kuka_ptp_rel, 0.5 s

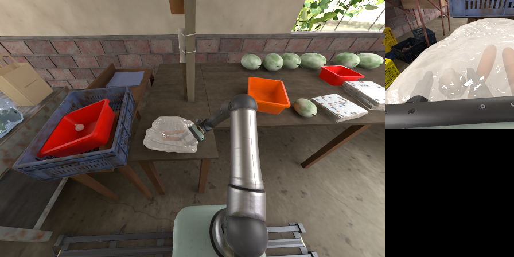R joints 10 60 14 91 48 81 32, 500 184 -4, -45 84 -31, 88 47 0, 57. Torso joints 529. Base. Camera 12 147 651, 67 -3 -74, -4 -100 0

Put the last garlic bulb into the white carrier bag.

PTP_REL {A1 3.04, A2 0.69, A3 -1.08, A4 -2.55, A5 1.32, A6 0.99, A7 1.08}
